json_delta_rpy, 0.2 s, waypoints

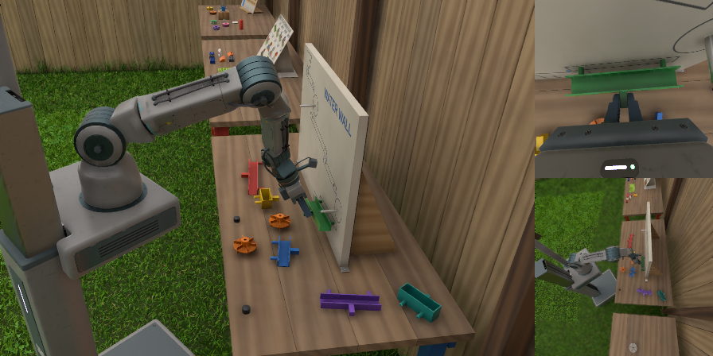R 586 -205 91, 29 -37 -88, -60 -79 14, 13. Base. Camera -401 -986 967, 61 60 -52, 71 -71 2

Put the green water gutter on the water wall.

{"arm": {"position": {"x": 4.6, "y": -2.3, "z": 0.9}, "rotation": {"roll": -0.1, "pitch": -0.2, "yaw": 0.0}, "grip": 0.00}}
